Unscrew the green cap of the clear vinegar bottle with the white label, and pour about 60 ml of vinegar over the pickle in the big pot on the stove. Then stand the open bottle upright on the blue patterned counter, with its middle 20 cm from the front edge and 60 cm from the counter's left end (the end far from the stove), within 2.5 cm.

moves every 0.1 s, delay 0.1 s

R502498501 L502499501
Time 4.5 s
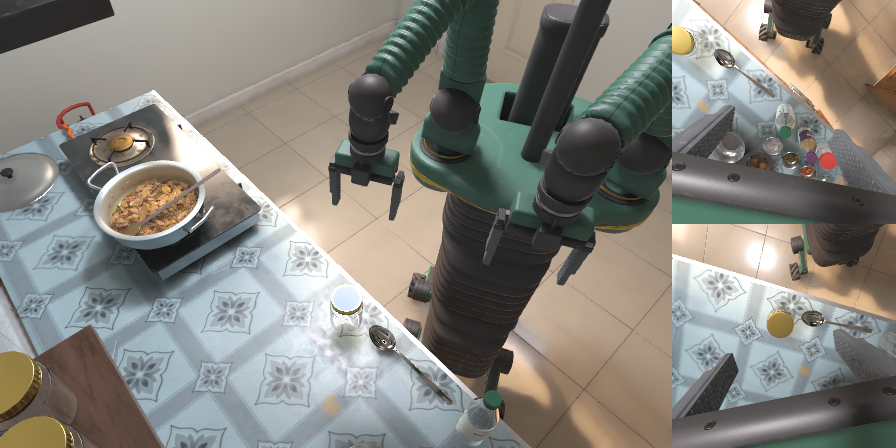C550 R512681414500600500594500466110e560586469 L577667366500600500594500466110e635593419

B500499496
B500497485
B500494471
L499498502 B500491457
B500489445
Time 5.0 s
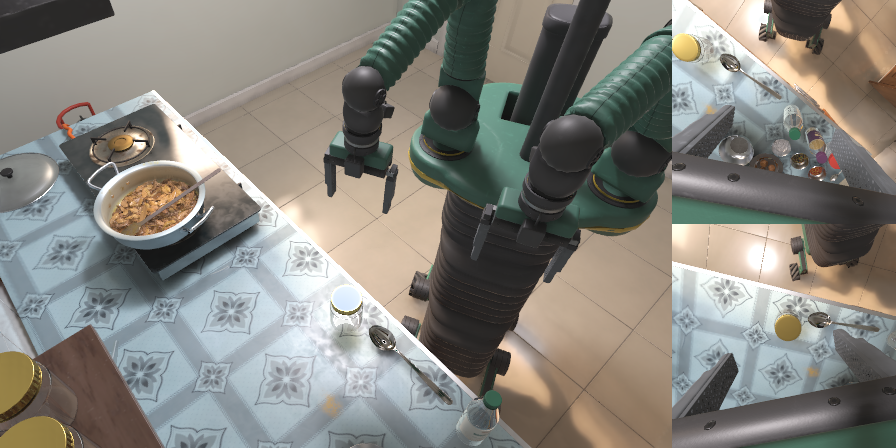C550 R509681418500600500592500462110e559586472 L572667368500600500592500462110e631593419

R497500503 B499487437
B499486431
B499485428
B499486430
B499487434
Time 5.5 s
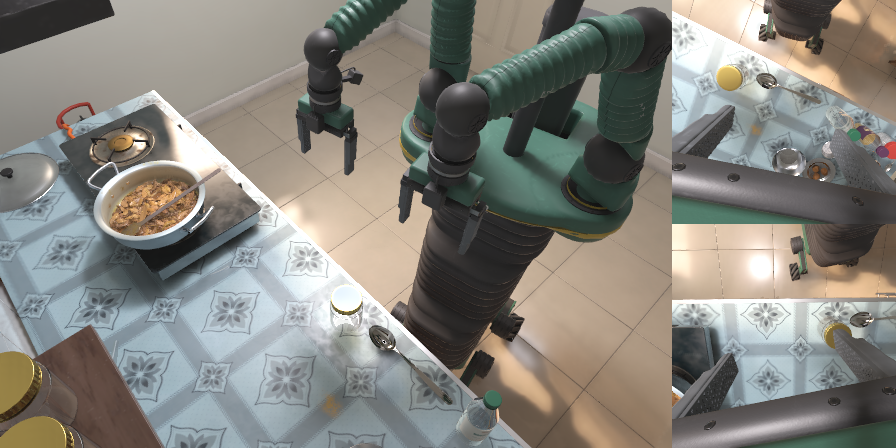C550 R490681453500600500579500439110e554586489 L538667388500600500579500439110e611593420

B499489441
B500491452
B500493465
B500495478
hold
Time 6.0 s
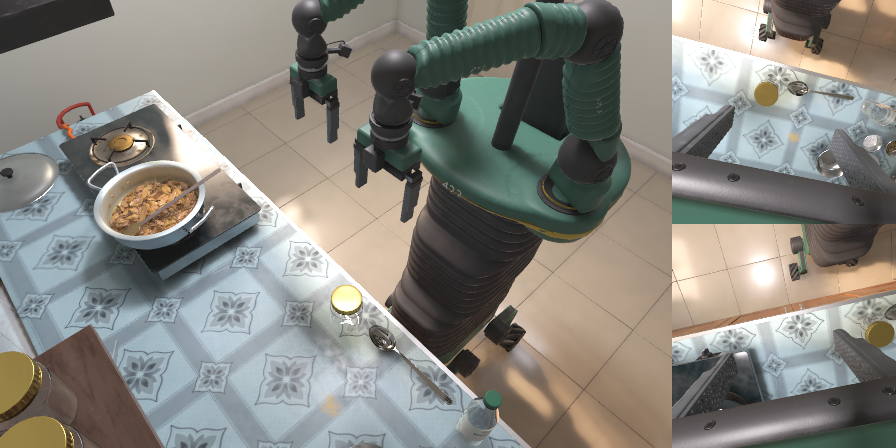C550 R484682479500600500566500425110e554586504 L519667406500600500566499425110e596593425

hold
hold
hold
hold
hold
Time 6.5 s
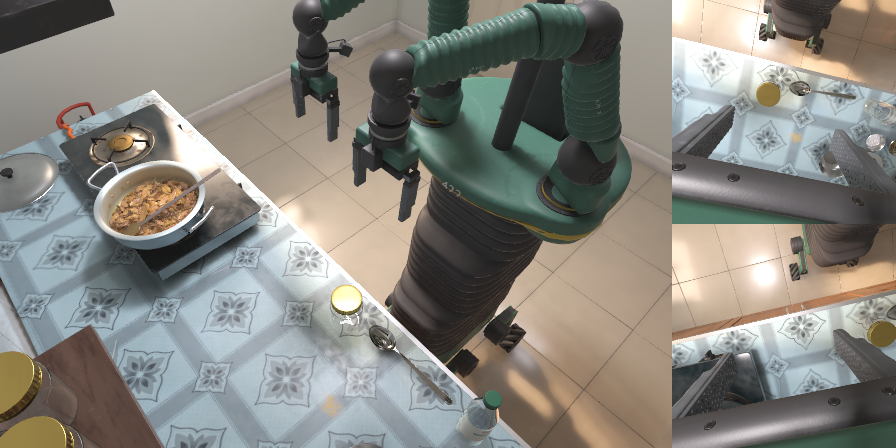C550 R485681480500600500566500425110e554586505 L519667406500600500566500425110e595592425

R504501497500502499496 L503500499500502500496
R509505490499504497500 L505502495500505500500
R515509481499507495500 L509504490500509500496
R520513474498509493496 L512507486500513500496
R525517466498512491500 L515509482500516500496
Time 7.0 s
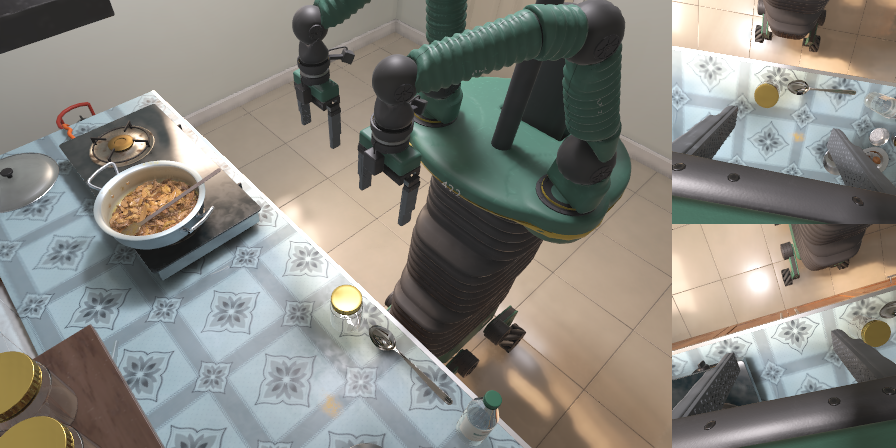C550 R487684476504600499561497421106e552586504 L520668405500600500560500420104e596592425

R528521462498514489500 L516510481500518501496
R529522460497515488500 L516511480500520501496
R529521460497515488500 L517511480500520500496
R529521460497515488500 L517511480500520500496
R529521459496515489497 L517511480499520500496
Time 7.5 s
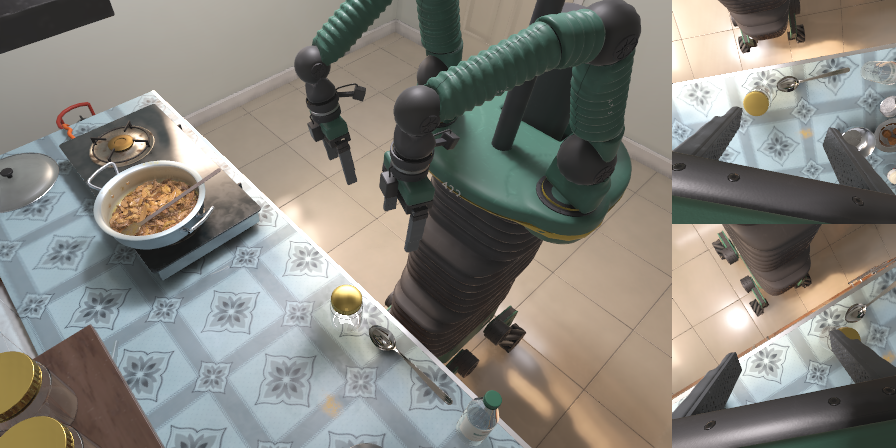C550 R502696455524597491536483408102e544588496 L528675394500600500528500404092e600591423

R529521459496515489497 L517511480499520500496
R529521459497515488500 L517511480500519500496
R528521459497515488500 L517511480500519500496
R528521459496516489500 L517511480500520500496
R528521459496516489500 L516511480499520500496
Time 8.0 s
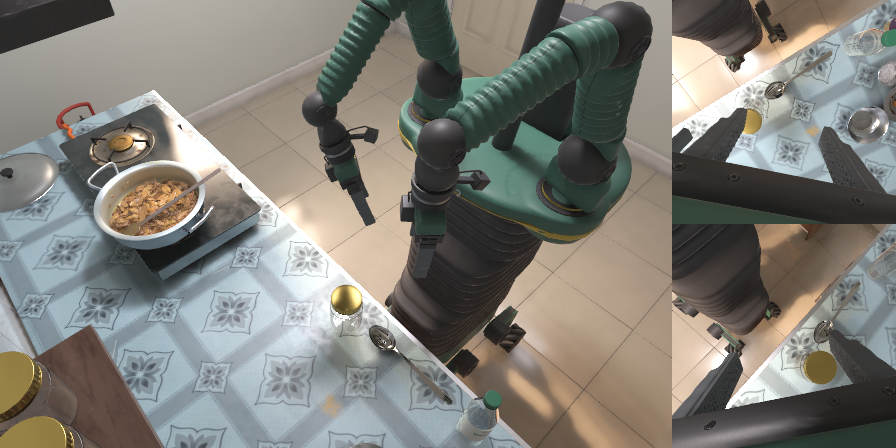C550 R517708433540589479505474403099e535593486 L537682383500600500492500400082e602590420

R527520459496515489500 L517511481499520500496
R526520459496515489500 L517511481500520500496
R526520459497516489500 L516511480500520500496
R526520459497516489500 L516511481500519500496
R526520459496515489500 L516511481499519500496
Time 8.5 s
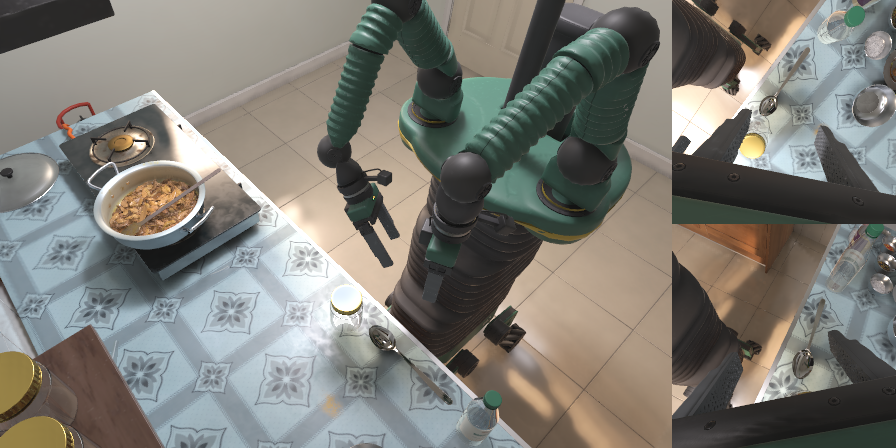C550 R531720412549579463473473408099e526601475 L545688373500600501457500410072e604591416

R526520459496515489500 L516511481499520500496
R526520459496516488500 L516511481499520500496
R525520459496516488500 L517511481500520500496
R524520459497516489500e482534480 L516511480500520500496
R524520459497516489500e486536479 L516511481500520500496
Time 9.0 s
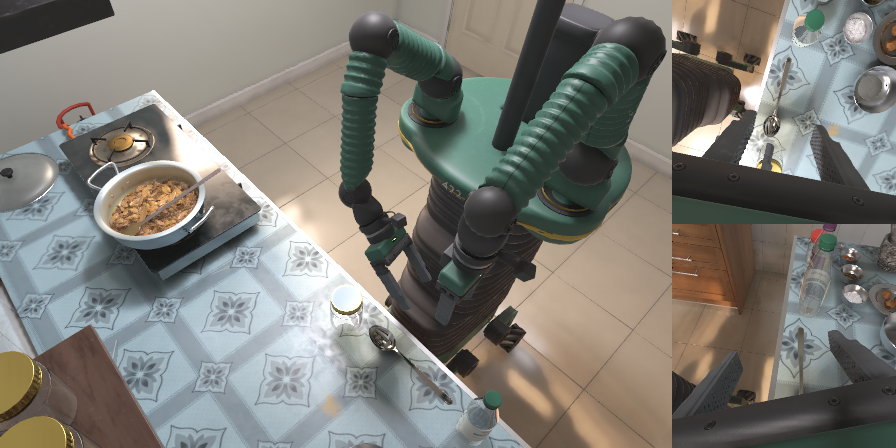C550 R543730392552567447447477419099e516616465 L552694363500600500431500428064e604592412

R524520460496516489500 L516511481499520500496
R523520460496516489500 L516511481499520500495
R523520460497516489500 L516510481499519500500
R523520459497515489500 L516511481500519500500
R522520460497515490500 L516511481500520500500
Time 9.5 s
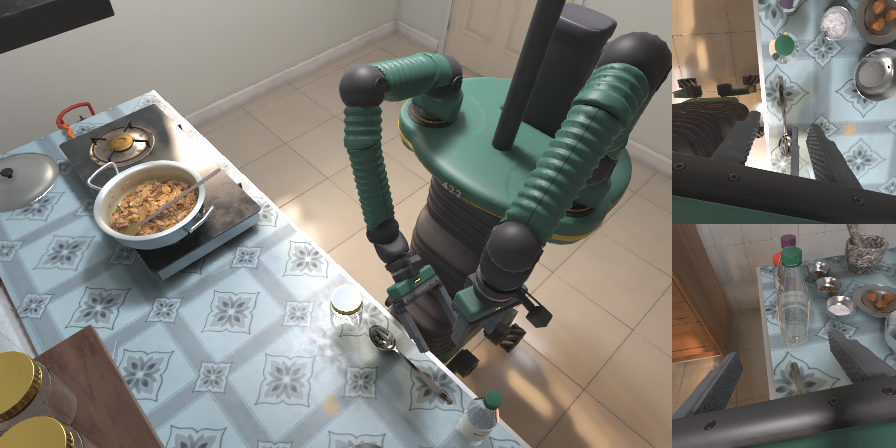C550 R557742369547552429421489439099e511636454 L561701352500600500408500460055e604594405

R520518464497514491500 L516511481500520500500
R517515470497513492500 L516511481499520500500
R512510479497510494500 L516511482499520500500
R507506487498506497500 L515510482499519500500
R502502494499503499500 L513509484499517500500
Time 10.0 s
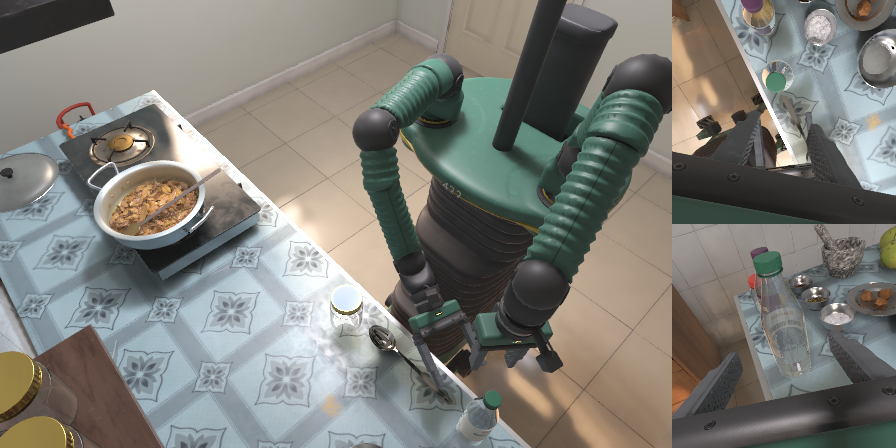C550 R566751353539543418410500457099e518654443 L569708341500600501400500496055e606597397

L511507487500515500500
L508505491500511500500
L506502495499507500500
L503500499
L501499501500501500500
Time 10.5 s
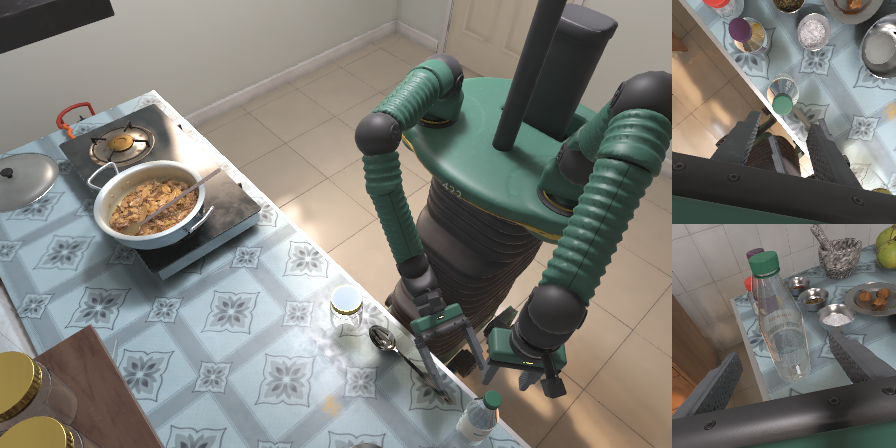C550 R566752351538543418409500459099e519655442 L574712335500600500401500517055e608600391

hold
hold
L500498502
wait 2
R501496502 L500497503
L500496503
